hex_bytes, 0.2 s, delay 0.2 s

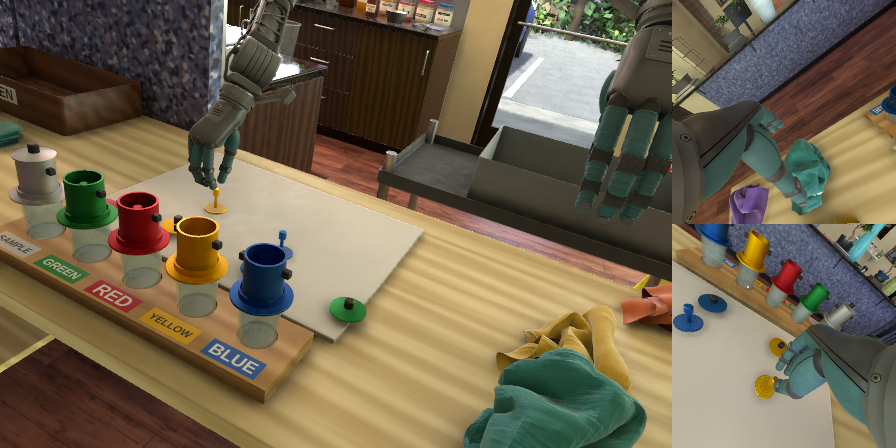R -161 397 817, 0 100 1, -54 0 -84, 14, tips 15 33 124, 23 61 126, 6 62 125, -10 40 66. L 266 148 414, 0 100 0, 45 0 89, 96, tips 15 12 123, 21 -106 124, 4 -106 125, -13 -107 122. Camera 471, 8 49 87, 99 -15 0

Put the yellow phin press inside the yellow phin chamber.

8047FE857800800800C65800800800800800800800800800800800800800800800800800800000800800800800800800800800800800800800
